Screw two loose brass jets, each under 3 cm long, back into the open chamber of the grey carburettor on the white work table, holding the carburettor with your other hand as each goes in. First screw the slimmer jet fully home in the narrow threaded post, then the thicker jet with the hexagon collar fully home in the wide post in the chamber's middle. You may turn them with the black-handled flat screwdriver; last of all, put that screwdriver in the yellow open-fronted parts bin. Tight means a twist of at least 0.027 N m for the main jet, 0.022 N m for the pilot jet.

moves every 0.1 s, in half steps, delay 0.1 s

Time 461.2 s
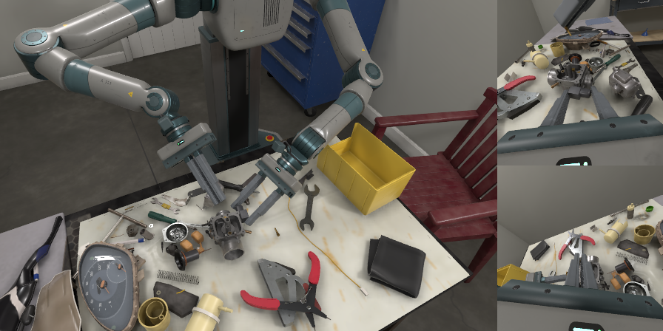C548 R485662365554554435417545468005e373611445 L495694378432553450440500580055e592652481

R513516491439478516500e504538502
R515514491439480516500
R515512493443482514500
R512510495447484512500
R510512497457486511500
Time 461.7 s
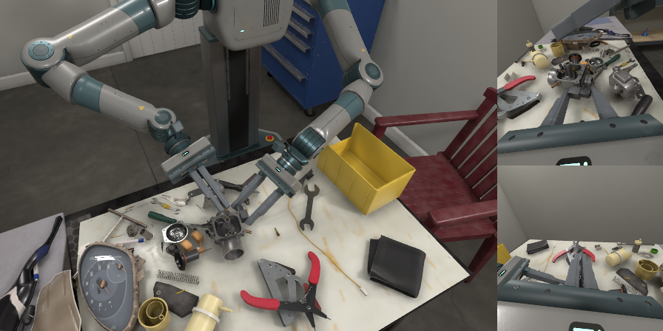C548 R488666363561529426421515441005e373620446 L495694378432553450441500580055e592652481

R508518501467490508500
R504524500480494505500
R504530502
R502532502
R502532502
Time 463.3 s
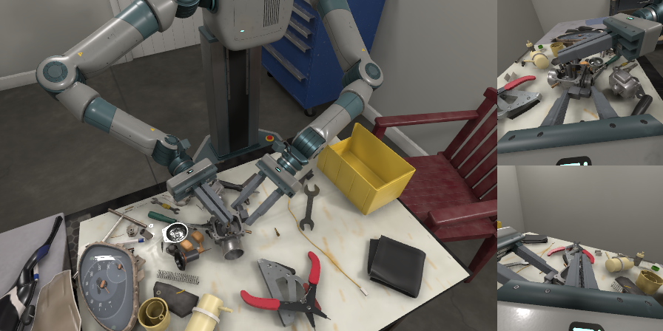C548 R489678362564518426424500435005e376630446 L495694378432553450441500580055e592652480

hold
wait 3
R500500502
hold
R502502502
R502504502
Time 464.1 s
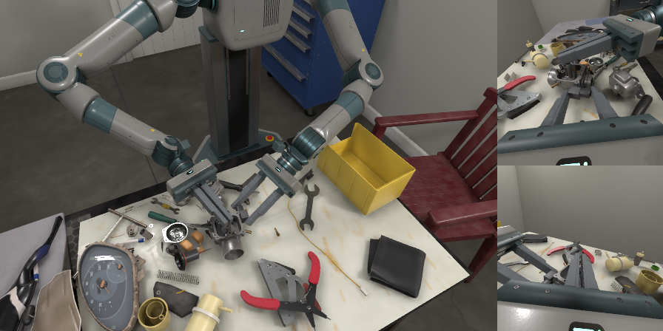C548 R489678362564518426424500435005e376630446 L495694378432553450441500580055e592652480

R502504502
R500504504
R500496502
hold
hold
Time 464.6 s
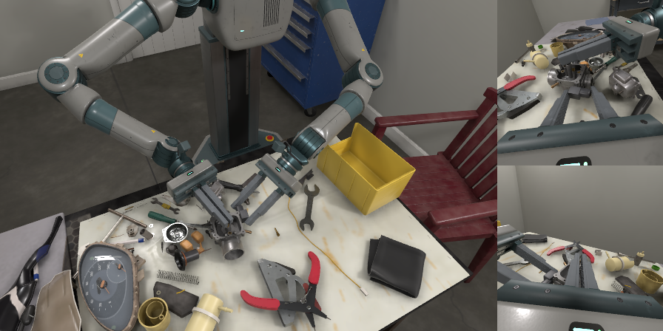C548 R489679362564518425424500435005e376631446 L495694378432553450440500580055e592652480

hold
R502496504
hold
R502498504498500500510
hold
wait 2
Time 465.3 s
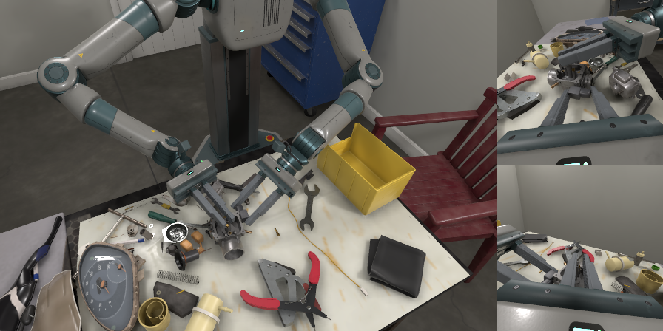C548 R489679362564518425424500435015e376631446 L495694378432553450441500580055e592652480

hold
R500496502
R500492502
R500476504
R502460502502500502512
R502452500506500506500
R504456498511500511500
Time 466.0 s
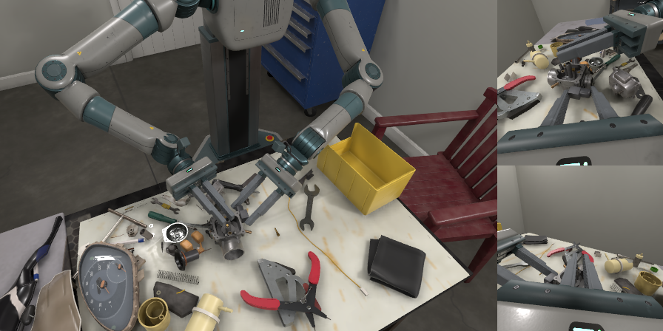C548 R489674362564519426424500435027e375628446 L495694378432553450441500580055e592652480

R506472496519500517500
R506490496527500522500
R508500495532500526500
R508506497534500528500
R508506497534500530500
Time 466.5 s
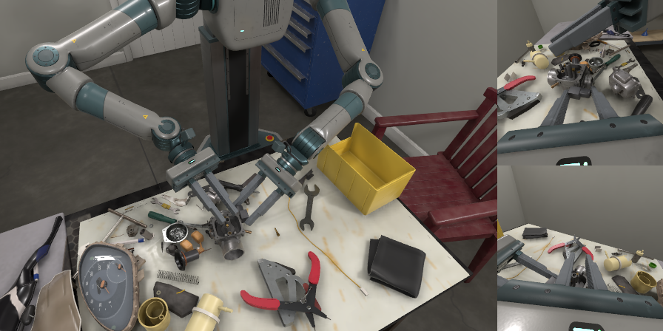C548 R490671360559542431424500435027e377616441 L495694378432553450441500580055e592652480

R506508496536500533500e541432453
R506508496540500535500e552428447
R506508498544500537500e564424442 Le496502500
R506508498547500539500
R506506498551500542500
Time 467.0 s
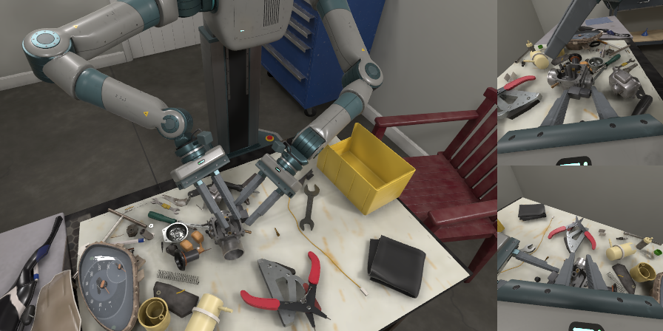C548 R491674359544573447424499435027e388602430 L495694378432553450440500580055e592652480

R506504500553500544500
R506502502553500546500
R506502504553500546500
R506498502551500544500
R504498502547500539500
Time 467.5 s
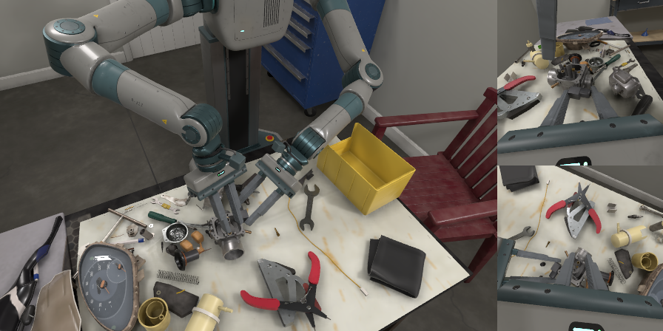C548 R492675358516597481425499434027e412591418 L495694378432553450441500580055e592652481

R504500504538500533500e625490460
R502512504527500522500
R502522504513500513500
R500520504
hold
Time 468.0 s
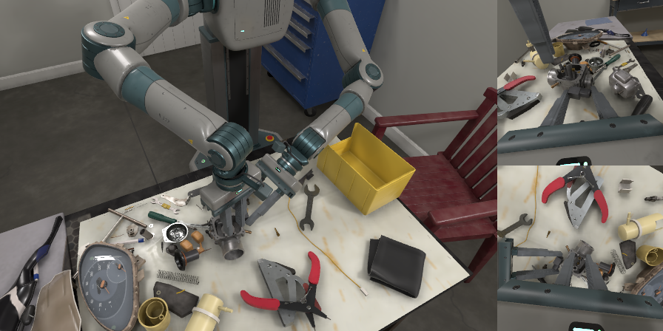C548 R492678358500600500425500434027e428591413 L495694378431553450441500580055e592652481

hold
hold
L500496504500500500526
hold
hold
hold
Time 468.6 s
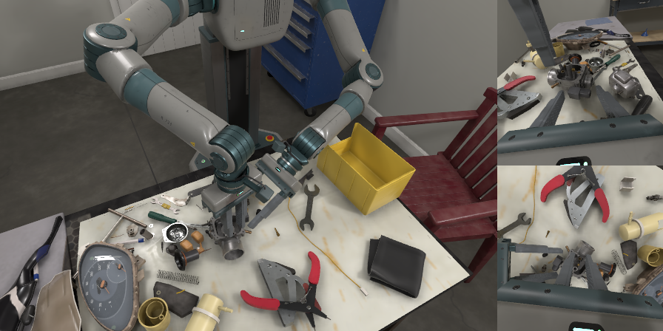C548 R492678358500600499425499434027e429591412 L495694378432553450441499580081e592652481

L502498502
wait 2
R499490512500498498500 L507488509
R496478528498496494500 L519476517500500500493
R488462551495490486500 L536454531
R483450577490484477500 L547434545
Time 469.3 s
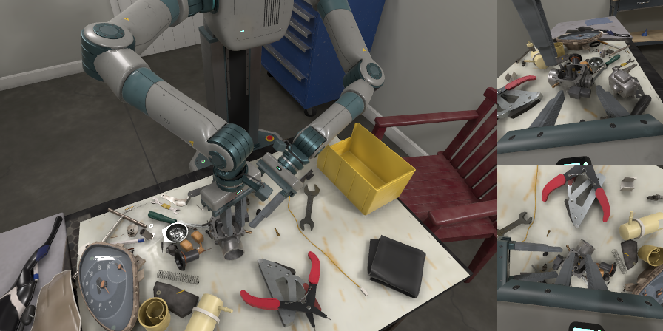C548 R492677360502600499426501433027e423590414 L497692379432553450441499580073e596651481

R475456601484476469500e352494558 L554416560498502500493
R472472620477468460500e332514577 L553404574498504502500
R471490634471462454500e321532598 L550398584498508502493
R470500644467458450500 L548394591500508502500
R470502648468458448500 L546390595500510502493
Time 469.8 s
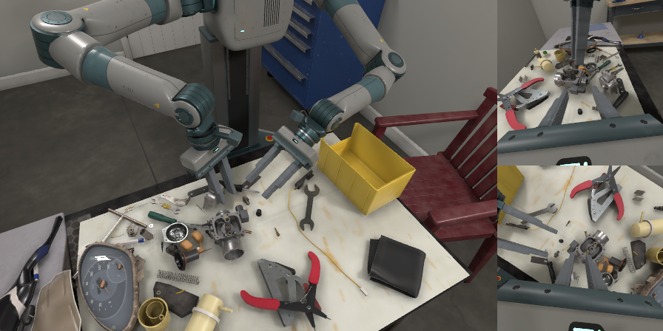C548 R486671382529595486442506419027e387593431 L508674393431552450442500581060e616644488

R469502652466456448500 L545392597500510502500
R472522640469460452500 L544396591500510504500
R476556619473466458500 L540406583500508502500
R482588583482478471500 L533422568500508502500e552456530
R491606545491488483500 L526442552500506502500
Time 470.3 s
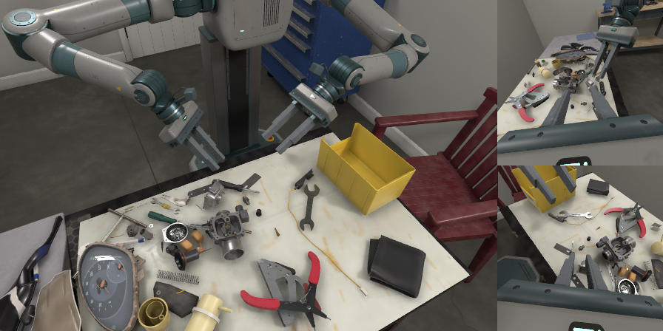C548 R480677411564575480469501405027e361604459 L517652412427551454446500584053e631634497

R497600520 L516460535500506502497
R499582508
R500552506
R500526504
hold
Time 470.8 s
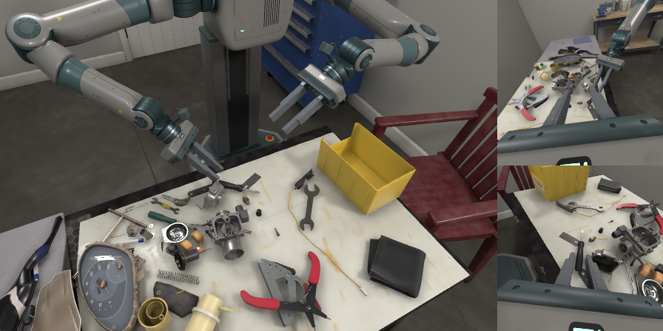C548 R479695415568571481472500404027e363607456 L520646417426550456449500586050e635631499

hold
hold
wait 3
L502500502
hold
hold
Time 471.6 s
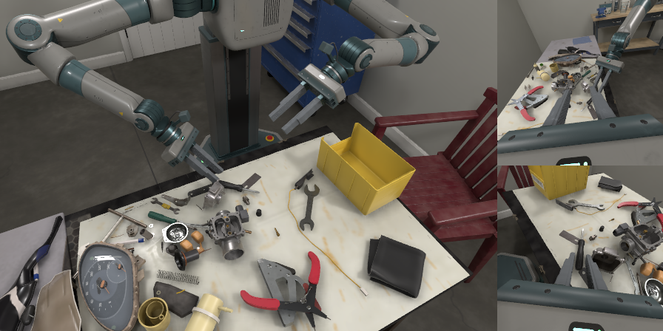C548 R479695415568571481472500404027e364607456 L520646417426550456449500586050e635631499

hold
R500510502498498500500
R500522502
R500530502
R500528502
R500524502
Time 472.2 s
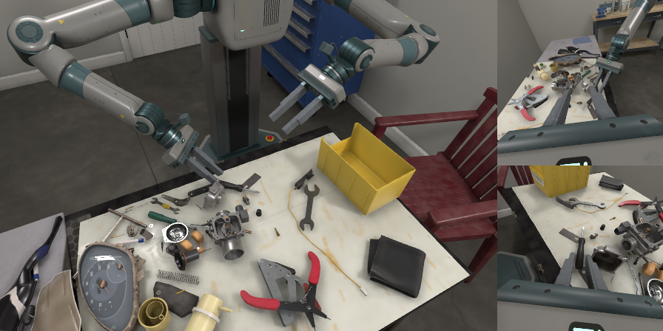C548 R479699414568571481473500404027e365608454 L520646417426550456449500586050e635631499

R500520502
R502514502
hold
R502500502
hold
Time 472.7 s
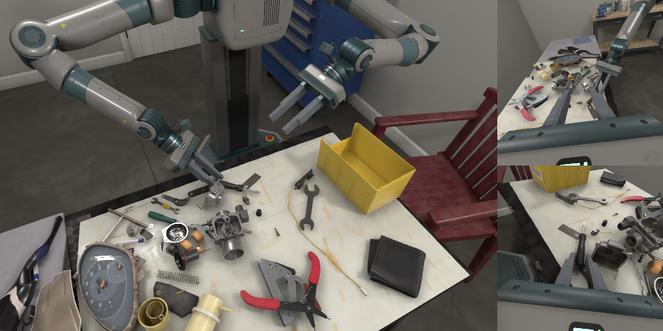C548 R479703414568571481473500404027e366609453 L520646417426550456449500586050e635631499

hold
R500498502500498500473
hold
hold
hold
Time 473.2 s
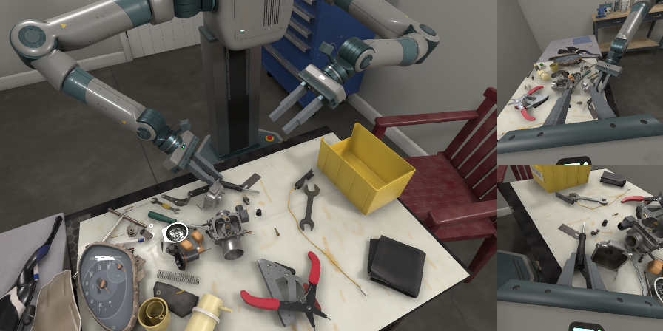C548 R479703414568571481474500403022e366609453 L520646417426550456449500586050e635631499

hold
hold
R502480504
R502458504
R502426502498498502500
R502402502498496504500
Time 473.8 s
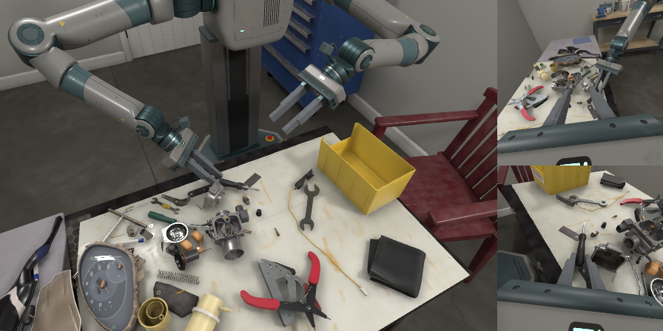C548 R479697414568571481474499403022e364608455 L520646417426550456449500586050e635631499

R504378500497492508500
R508364497499486512500
R519368487499474518500
R527378480496462526500e540462441 Le498500498
R534394472496452530500e566448414
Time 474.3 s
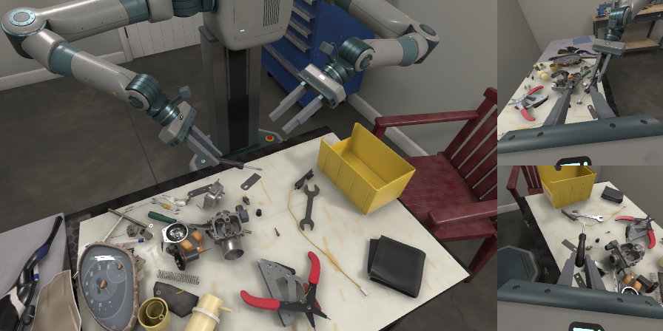C548 R481671412562578489487496401022e363602456 L520646417426550456449500586050e635631499

R534400466496448534500e579440403
R535402464496448536500
R532406466496450536500
R532408466496450536500
R532412466496452534500
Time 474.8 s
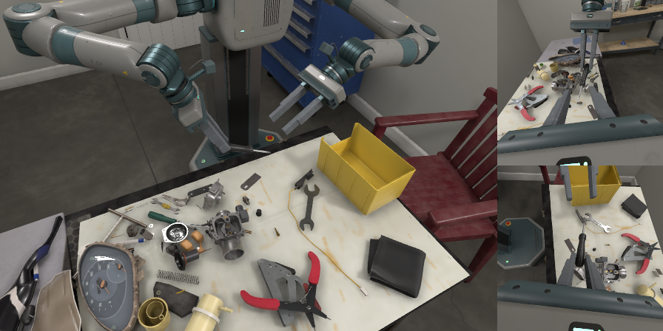C548 R487651404541591506526494404022e382589436 L520646417426550456449500586050e635631499

R536434476496456530500
R539460489496464526500e596452444
R536492502497474518500e573468461
R529512510499484510500
R517516511
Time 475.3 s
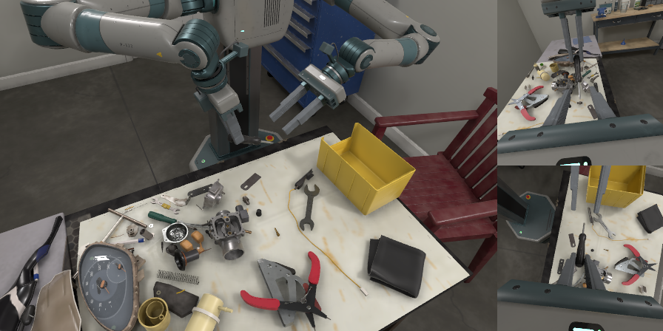C548 R495644402523597513550499414022e400580425 L520646417426550456449500586050e635631499

R510510507
hold
hold
hold
L490504495500500500493
L479512489
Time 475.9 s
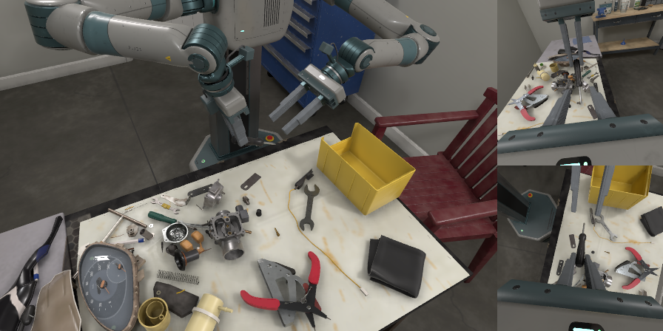C548 R496646402522597513551500414022e401580424 L520646417426550456449500586050e634631499

L463522481
L454528475
L450532472
L450532474
L459526479498498500497
